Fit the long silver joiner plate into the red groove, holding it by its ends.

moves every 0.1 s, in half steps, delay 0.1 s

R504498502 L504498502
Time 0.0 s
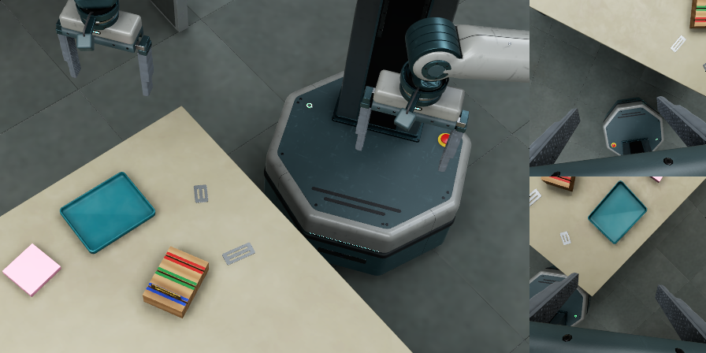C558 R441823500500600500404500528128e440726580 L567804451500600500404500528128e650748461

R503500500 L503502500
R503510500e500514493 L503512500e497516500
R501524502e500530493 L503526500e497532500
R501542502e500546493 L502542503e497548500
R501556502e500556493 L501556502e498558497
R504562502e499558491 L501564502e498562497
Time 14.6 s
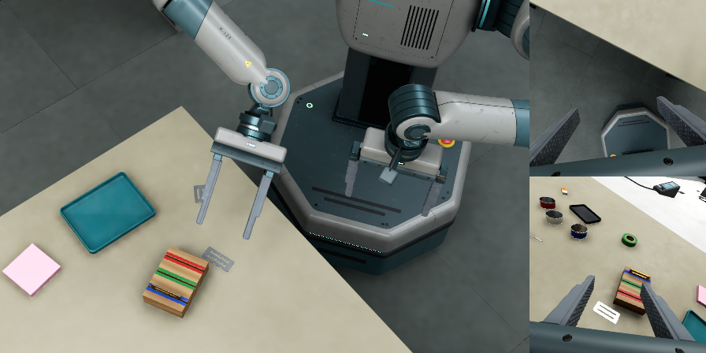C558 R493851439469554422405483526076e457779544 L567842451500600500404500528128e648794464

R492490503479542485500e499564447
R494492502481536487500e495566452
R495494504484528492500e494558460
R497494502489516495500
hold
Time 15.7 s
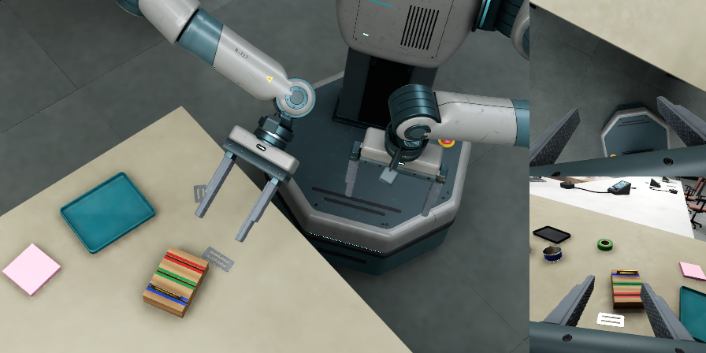C558 R491850439451547426416499555076e457791533 L567842451500600500404500528128e648794464

R501536502e500542497 L501536502e497540500
R501554502e499558496 L501554502e499558498
R501562502e501564494 L501562502e498562497
R501560502e501562494 L501562502e498562497
R501556502e501560494 L501558502e499560498
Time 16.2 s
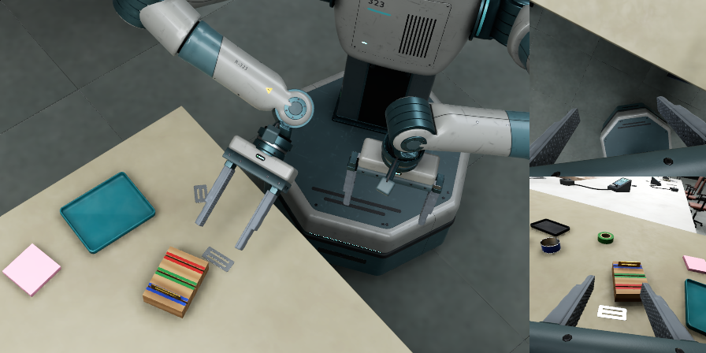C558 R491859439451547426416499555076e457798533 L567851451500600501404500528128e648802464

R501548502e500556497 L501550502e497556500
R501536502e501548502 L501534502e496548501
L501518502
hold
hold
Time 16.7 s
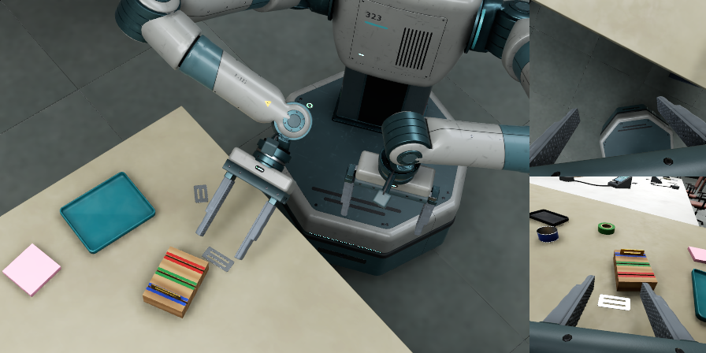C558 R491867439451547426416499555076e457808533 L567859450500600501404500528128e648812464

hold
hold
R501518502
R500534500
R500544500
R500542500499500498500e496534484
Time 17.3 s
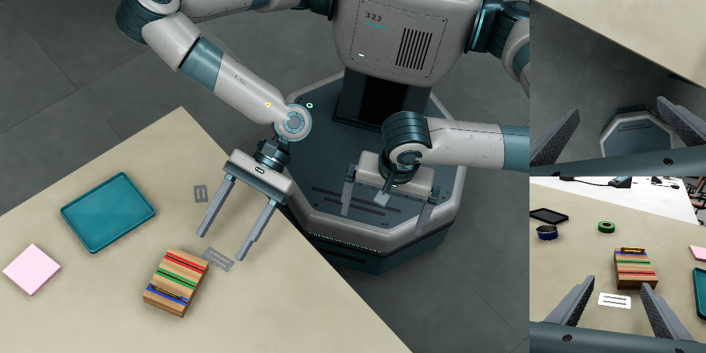C558 R491870439451547426416499555076e457810533 L567859451500600500404500528128e648812464

R501534502e495532486
R502526503e495528489
R501518502
R501512502
R501506502
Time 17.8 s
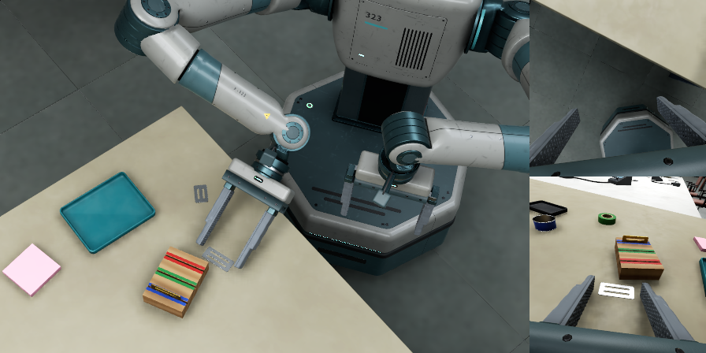C558 R491877439452547426416500555076e456815530 L567859451500600500404500528128e648812464

hold
hold
R501504502502500499469
hold
hold
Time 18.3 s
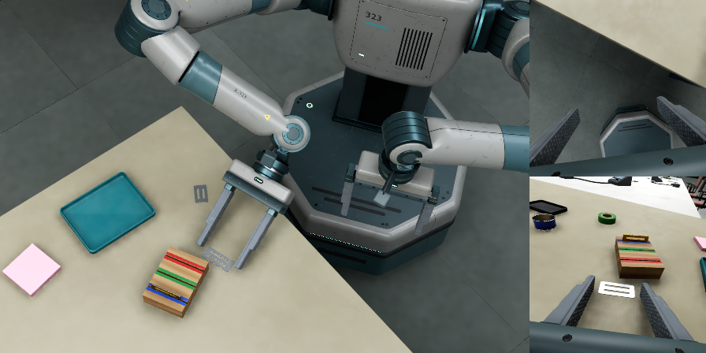C558 R491877439451546426417500555062e456815530 L567859451500600500404500528128e648812464

hold
hold
R501500502
R501494502
R501488502
R501480502
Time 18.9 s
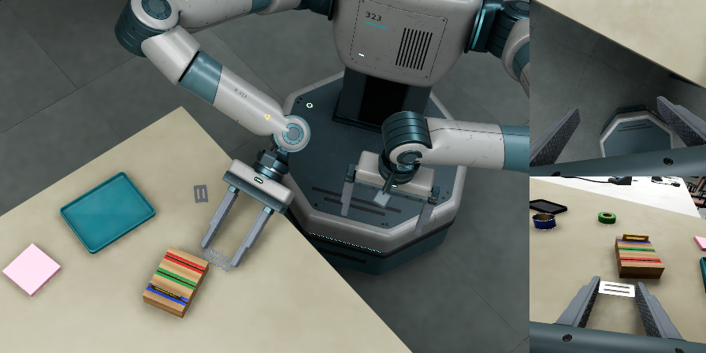C558 R491877439451547426416500555059e456815530 L567860451500600501404500528128e648812464

R501472502
R501468502
R502462503
R504456505
R505452506
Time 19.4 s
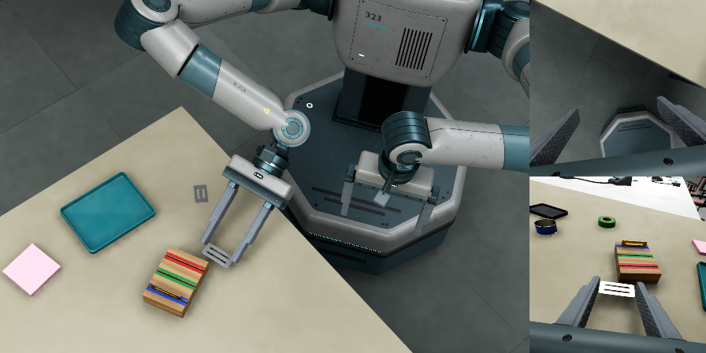C558 R491873439452547426416500555059e456812532 L567859451500600500404500528128e648812464

R506454508
R505466506
hold
hold
hold
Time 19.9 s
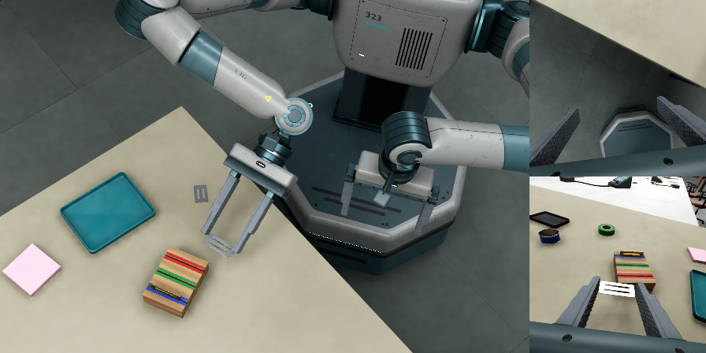C558 R492865440452547426416500555059e457808534 L567859451500600500404500528128e648812464

hold
R503494500505496506500e500504497
R502488499512490513500
R502484499520484520500
R500478497526478526500
R500478497528476529500
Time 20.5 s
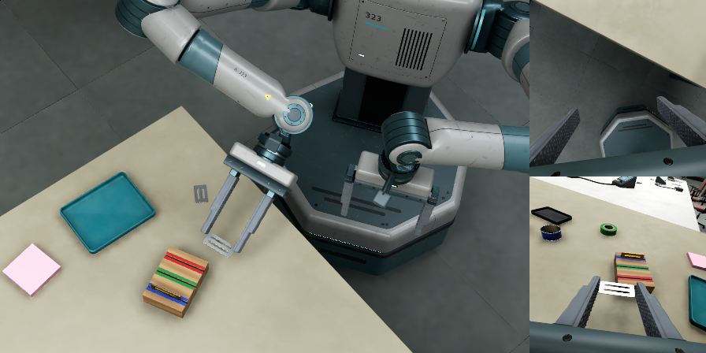C558 R492864440452548427414492551059e457806535 L567860451500600501404500528128e648812464

R502478496531474529500e508474511
R499480496531474529500e505480511
R498480497531472529500e504484509
R498482497529472531500e503484510
R498482497528472529500e503486508
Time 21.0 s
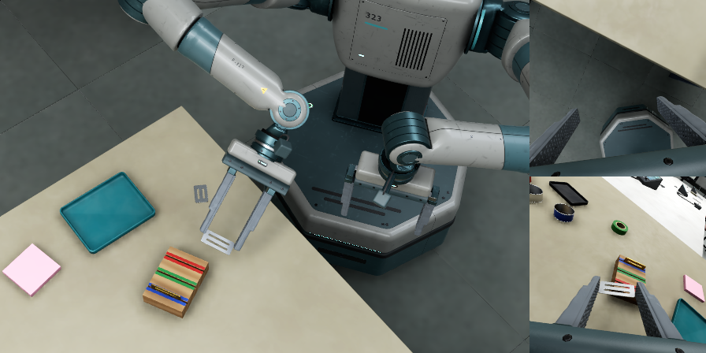C558 R491860439455554429411466531059e458801538 L567860451500600501404500528128e648812464

R498484497528470529500e503488508
R496484495528470529500e503488508
R495486496528470529500e503488508
R495486496528470529500e504490505
R495486496528468529500
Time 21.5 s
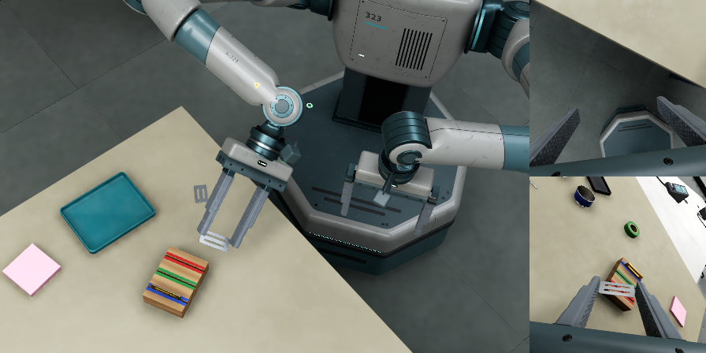C558 R490857438457559432417444503059e459797540 L567860451500600500404500528128e648812464

R495490496527468527500
R495490496527468527500
R493492497527468527500e502494503
R493492497527466527500e501496502
R493494497527466527500e500498503
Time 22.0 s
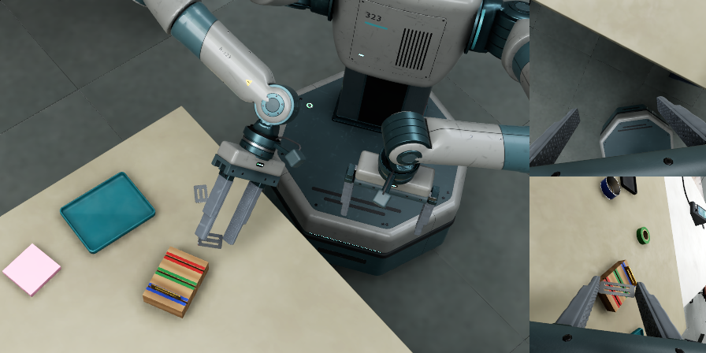C558 R489855437460564435432431474059e460794542 L567860451500600500404500528128e648812464

R493494497524466527500
R492496499524466527500
R492496499524464527500
R492496499526464526500
R492498499525464524500
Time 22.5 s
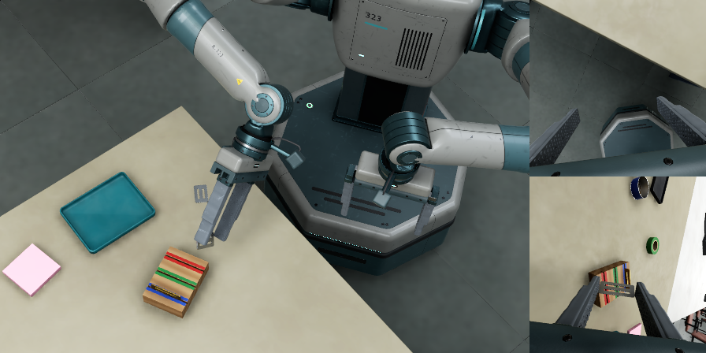C558 R487855436463569438456428447059e460793543 L567860451500600501404500528128e648812464

R490500500525464524500
R489500498523462525500
R490500500523462525500e496506498
R490502500523462525500e495508496
R490504500524462522500e495510494
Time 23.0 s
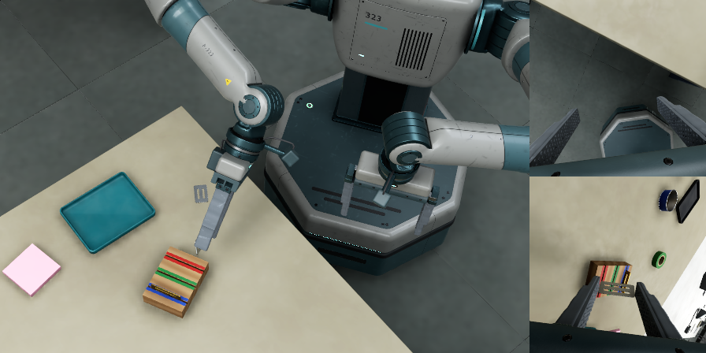C558 R485855435467574441485434426059e460792544 L567860451500600500404500528128e648812464

R490504500524462522500e496508495
R488504501524460522500
R488504501521460522500
R488506501521460522500
R488508501521460522500
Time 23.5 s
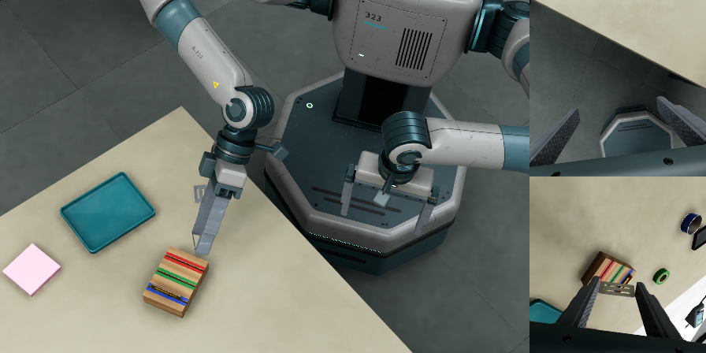C558 R483857435470578445516447417059e459794544 L567860451500600500404500528128e648812464

R490508500521460522500
R491510501521458522500
R490510503520458520500
R490512503521458519500
R490512503520458520500e493520490
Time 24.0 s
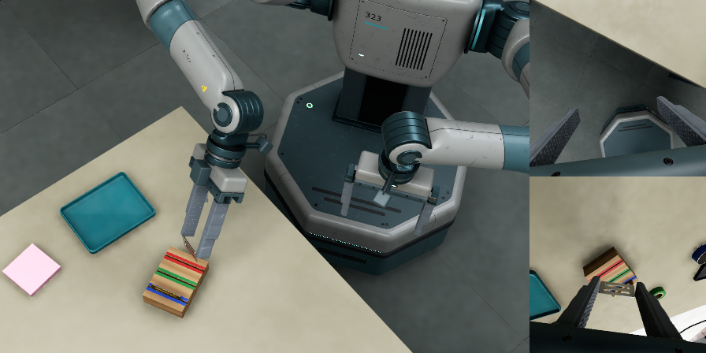C558 R480859435474582449547464419059e458795544 L567860451500600500404500528128e648812464

R491514501518458519500
R491514501518458519500
R491514501518456519500
R492514503518456519500
R492516503517456517500
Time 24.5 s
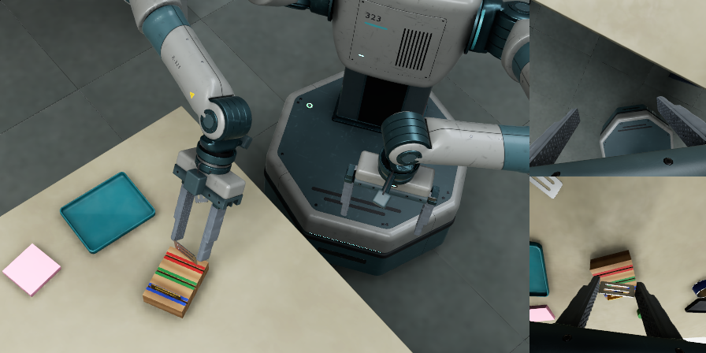C558 R478862435477585453573483434059e456798543 L567860451500600500404500528128e648812464

R492518503517458517500
R494516502515462514500
R497512502513470511500
R498506501507482507500
hold
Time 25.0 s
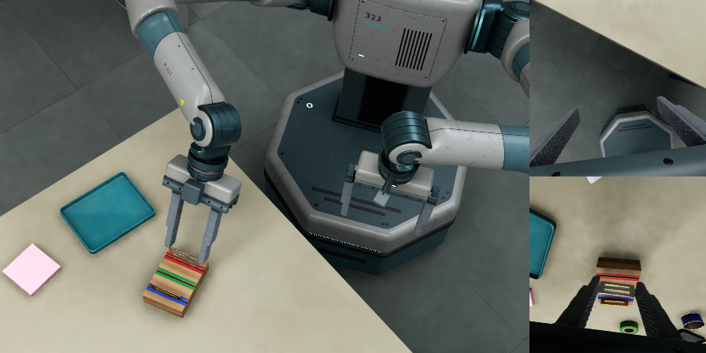C558 R476866435481588457590498456059e455800542 L567860451500600500404500528128e648812464

hold
hold
hold
R502502503
R504506505
R504508505
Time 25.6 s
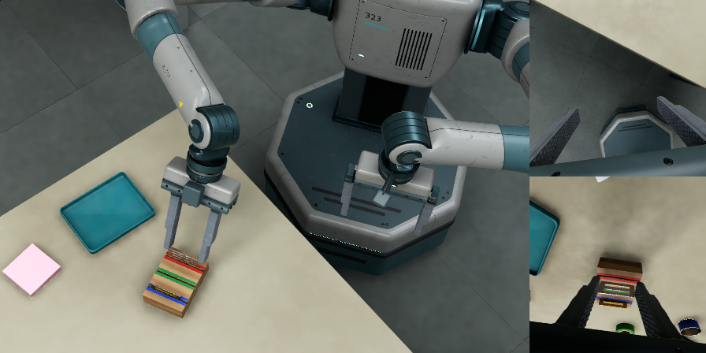C558 R476866435481589458591500459059e455800542 L567860451500600500404500528128e648812464

R502508503
R502506503
R501506502
R503504500
R503504500
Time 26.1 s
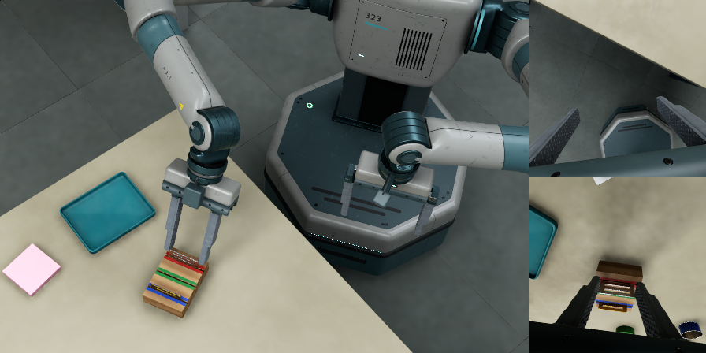C558 R476868435481589458591500459059e455801542 L567860451500600500404500528128e648812464

R503506500
R502506503
hold
R501500502
hold
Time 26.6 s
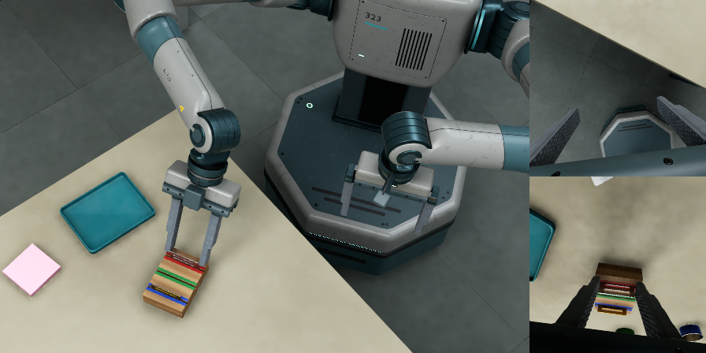C558 R476870435481589458591500459059e455801542 L567860451500600500404500528128e648812464

hold
R501500502
R501502502502500499500
R501504502
R501504502503500498500
hold
R503502500
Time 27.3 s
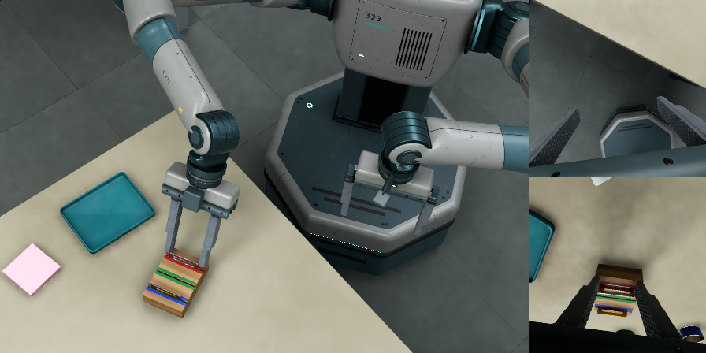C558 R476871435481589459591500459059e455802541 L567860451500600500404500528128e648812464

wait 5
R501500502
hold
hold
R501500502500500500517
hold
